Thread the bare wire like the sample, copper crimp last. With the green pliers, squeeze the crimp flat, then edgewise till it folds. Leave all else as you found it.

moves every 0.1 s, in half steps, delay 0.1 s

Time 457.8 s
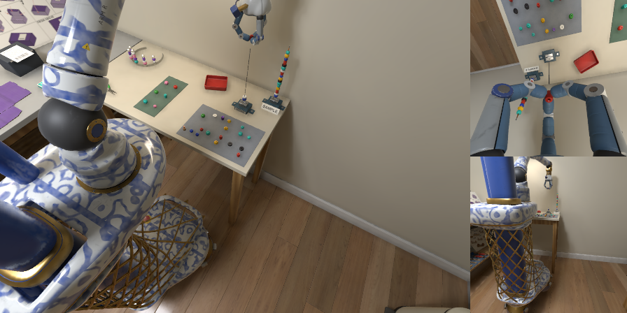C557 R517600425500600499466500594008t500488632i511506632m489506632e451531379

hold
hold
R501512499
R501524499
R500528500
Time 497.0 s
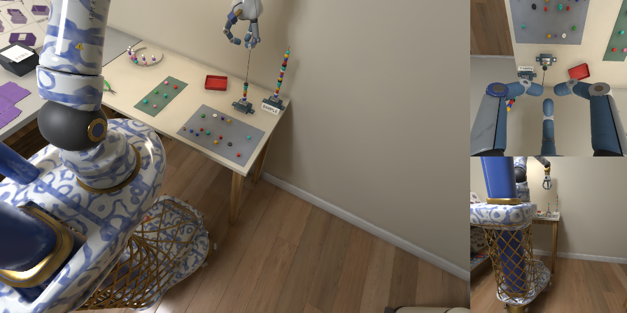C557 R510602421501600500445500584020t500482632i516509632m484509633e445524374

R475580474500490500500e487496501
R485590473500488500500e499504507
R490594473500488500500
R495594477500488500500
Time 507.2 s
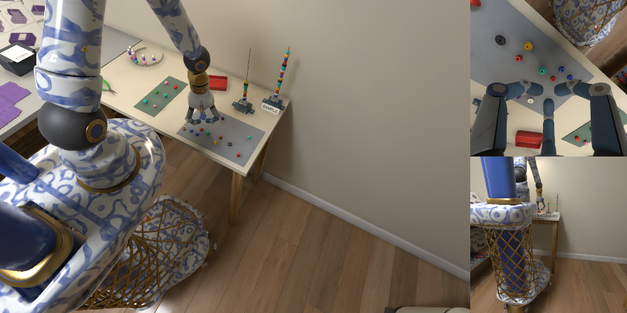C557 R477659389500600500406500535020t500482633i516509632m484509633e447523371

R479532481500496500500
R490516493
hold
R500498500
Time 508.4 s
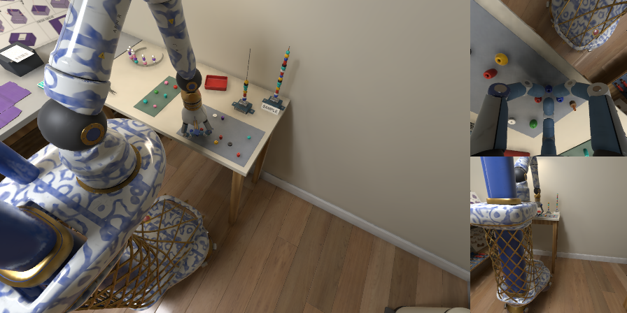C557 R472672385501600500405501532014t500484631i513507631m487507631e457530375

R500516500i501501502m498501502
hold
hold
hold
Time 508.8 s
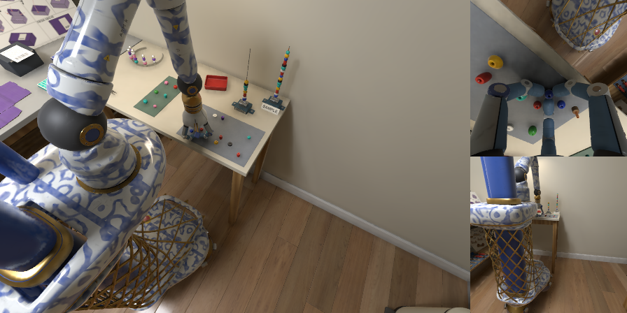C557 R472674385501600500405500532016t500484632i514508632m486508632e459531375

hold
R500502500t500505500i496498500m504498500
R500504500
hold
Rt500499500i500499500m501500500
Rt500501499i498499498m502499498
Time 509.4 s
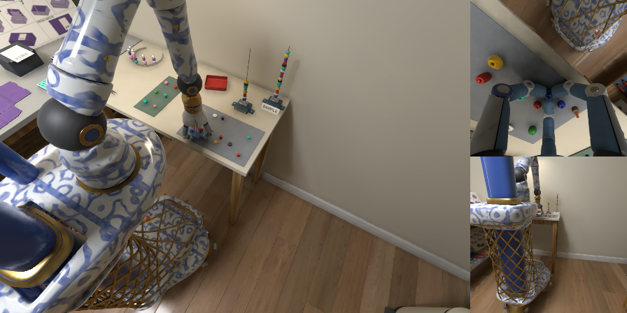C557 R472674385501600500405500532011t500487632i512507632m488507632e459531375

hold
Ri498499499m502499499
hold
hold
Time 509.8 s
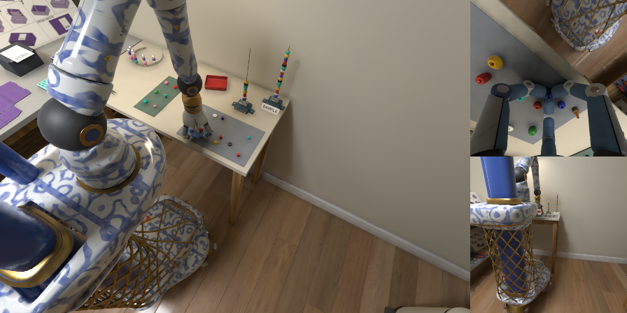C557 R472674385501600500405500532010t500487632i512507631m489507632e459532375

Rt500503499i496497498m504497498
R500498500t500505497i493496496m507496496
R500480500i492495495m508495495
R501460501t500505497
R511438509
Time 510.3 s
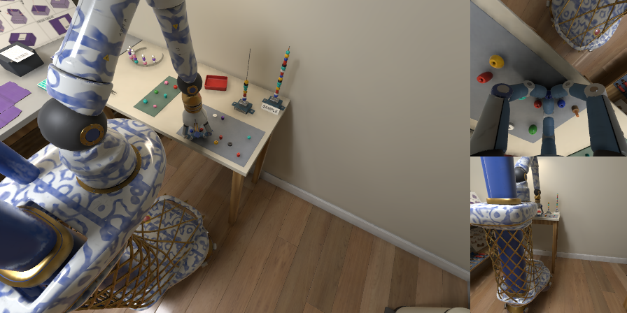C557 R472672385500600500405500532009t500488632i511506631m490506631e458530374

R522422520e432456480
R537416531e438464483
R548416540e455474483
R552418544e470482484
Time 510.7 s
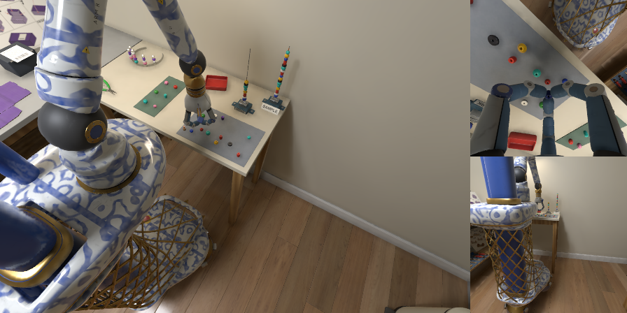C557 R478654390500600500405500532008t500488632i511506631m490506631e443520369

R552418544e482486487
R552418544500498500500e490490490
R553420543e496496493
R552420544
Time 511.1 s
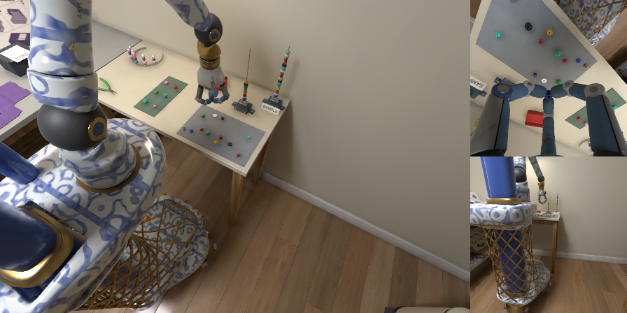C557 R489637400500600500405500531008t500488632i511506631m490506631e441517366

R552418544
R553418543
R553420546
R555422547
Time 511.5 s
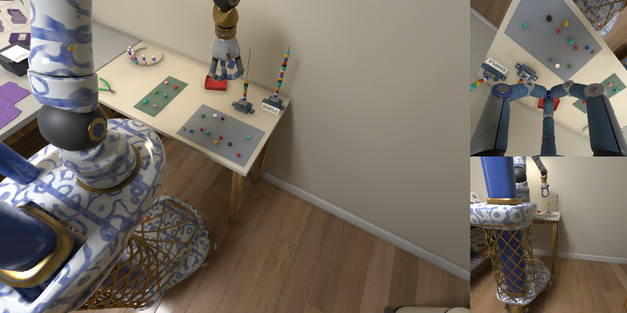C557 R498621408500600500405500531008t500488632i511506631m490506631e442518366

R556426549
R558434547
R555446544
R545466537
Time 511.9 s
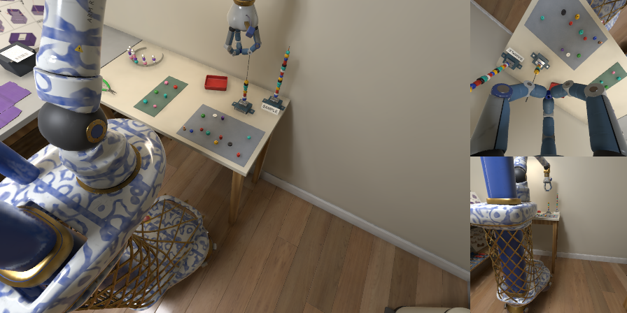C557 R510605419500600500405500531008t500488632i511506631m490506631e448522370

R532486527
R517496514
hold
R500500500
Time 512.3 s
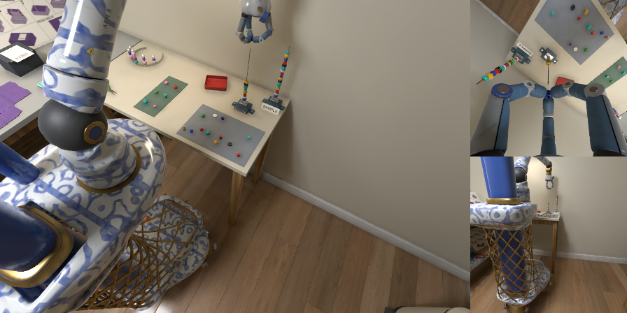C557 R517600425500600500405500531008t500488632i511506631m490506631e454528374

hold
hold
R500512500e497504508
R500522500
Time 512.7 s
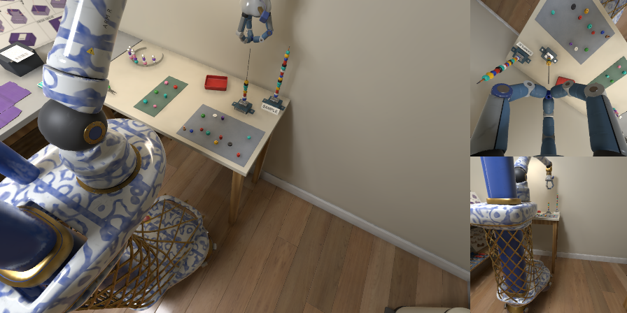C557 R517601425500600500405500531008t500488632i511506631m490506631e454528375

R500528503
R501528501
R500526500
R500524500
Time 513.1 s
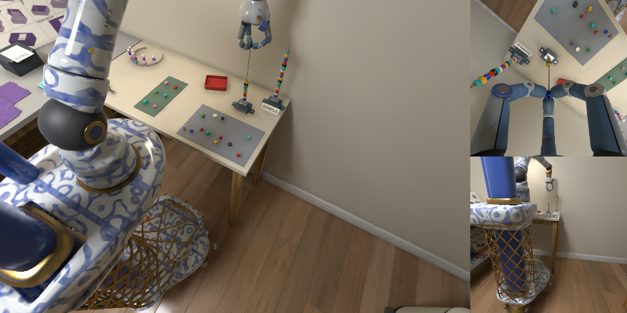C557 R517607425500600500405500531008t500488632i511506631m490506631e454530376

R500514500
hold
Rt500506496i493496496m506497496
hold
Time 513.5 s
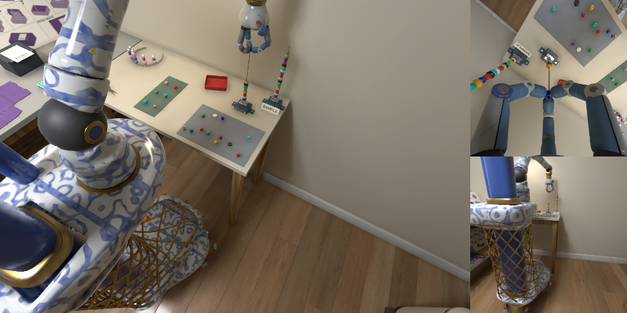C557 R517609425500600500405500531008t500488632i511506631m490506631e454530377

Rt500504497i495497497m505497497
R499498499t500501499i498499499m502499499
Rt500499500i500500499m499500500
R500498500t500498500i501501499
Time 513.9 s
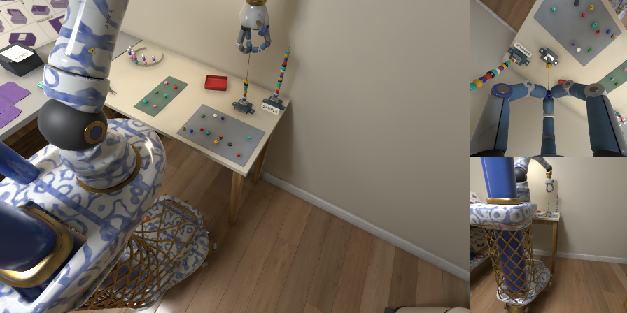C557 R517609425500600500405500531009t500487632i511506632m489506632e454530376

Rt500498500i501501499m498501499
Rt500498500i502501500
Rt500497500i503502500m497502500
R500496500
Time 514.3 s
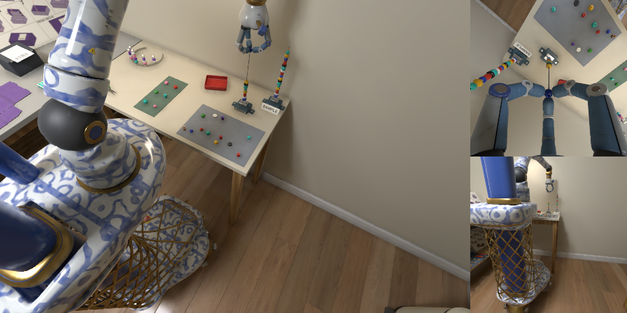C557 R517609425500600500405500531014t500485632i513507631m487507631e454530376

R500482500t500498500i502501501
R497466497m498501501
R489462483t500499501m499501501
R480470469
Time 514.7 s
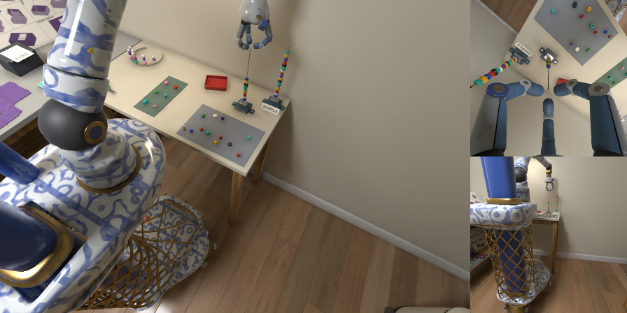C557 R516603424500600500405500531019t500482632i515509632m485509632e452527374

R476496453i501500500
R476526442
R484550435
R491566431e490486484
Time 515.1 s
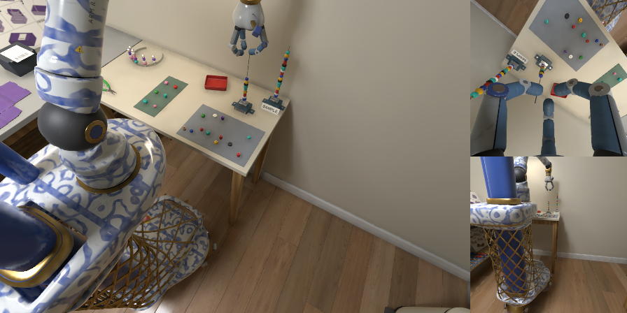C557 R512606414500600501405500531020t500482633i516509632m484509632e449521369

R495574432
R495578435
R498578435
R501576435
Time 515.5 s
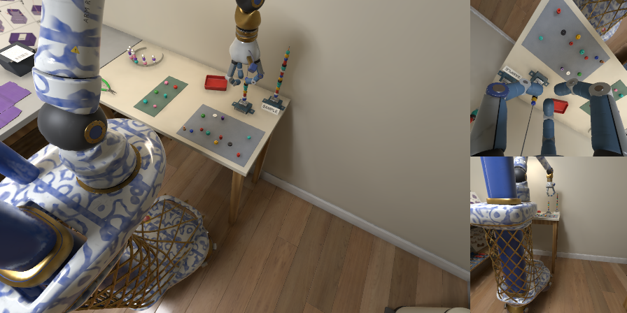C557 R511625397500600501405500531020t500482633i516509632m484509632e449519365

R499578436
R499578436
R499578436
R501578438e538522505
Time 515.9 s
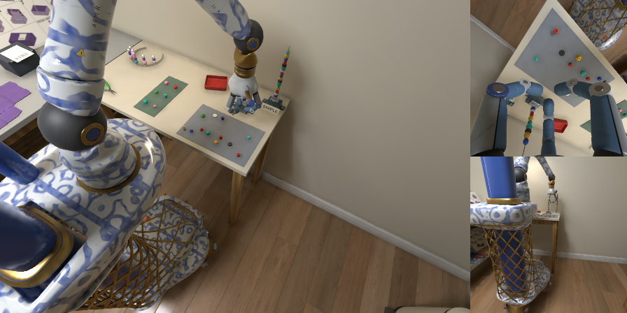C557 R511640385500600501405500531020t500482633i516509632m484509632e454521364

R499578436e545526500
R501578435e560524481
R499572439e565524467
R499564448e561524462
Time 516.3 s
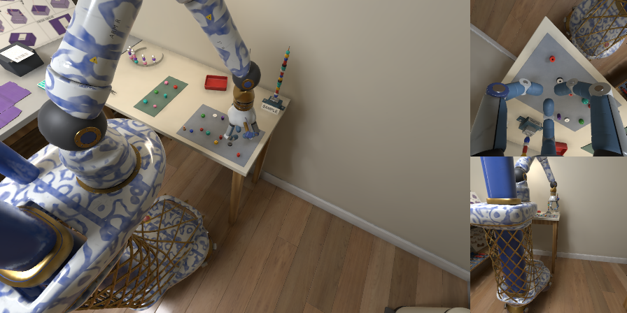C557 R511659369500600500405500531020t500482633i516509632m484509632e469528361

R499548462e550520465
R500532475e536514473
R500516486e517508486
Re506502494
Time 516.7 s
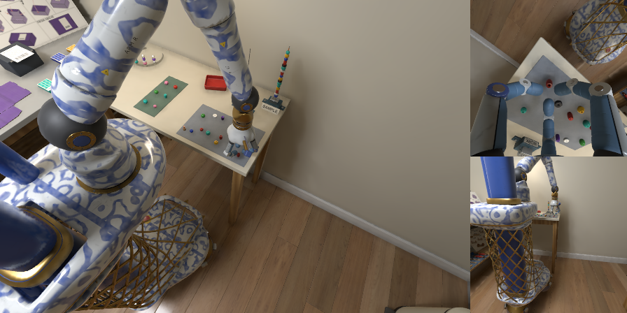C557 R511667363500600500405500531020t500482633i516509632m484509632e477531356

hold
hold
hold
R499510501t500502499i499500499m501499499
R497520503t500505497i494497496m506497496
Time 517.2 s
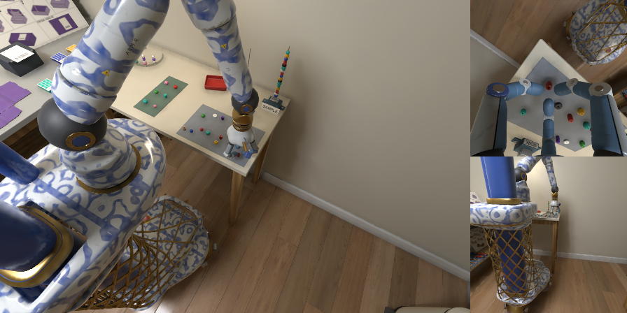C557 R511667363500600500405500531020t500482633i516509632m484509632e477532356

R500524503t500501499i499500499m502499499e518518499
R500524500t500504498i494497497m506497497e520518495
R500522500t500499502i501501503m498501503e517516494
R500516500t500501500i498499500m502499500e513512496
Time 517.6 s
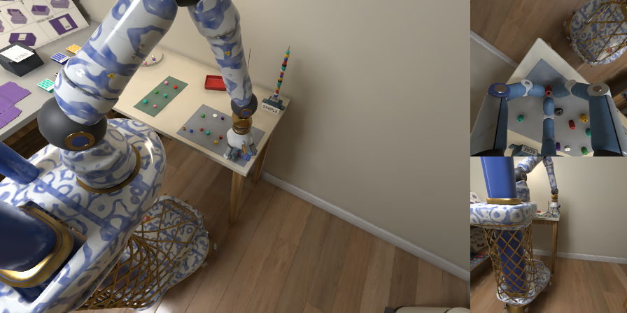C557 R511672363500600500405500531014t500485631i513507630m488507630e480534355

R500508500t500498502i502501503m497502503e509506497
Rm498501501e501502499
hold
Rm498501501
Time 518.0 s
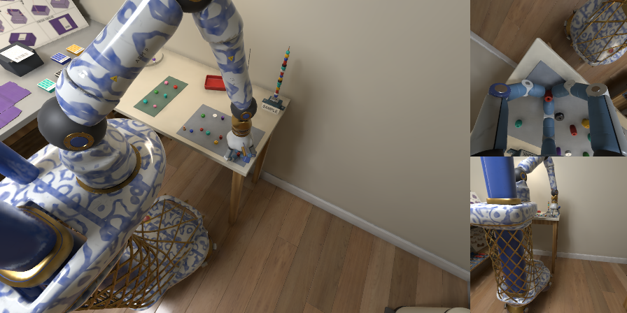C557 R511674363500600501405500531013t500485632i513507632m488507632e482536355

Rt500502501i499499501m501499501
R500502500t500504501i497498501m503498501
R500504500i496498501m504498501
R500504500499500501500t500499500i496498500m504498500
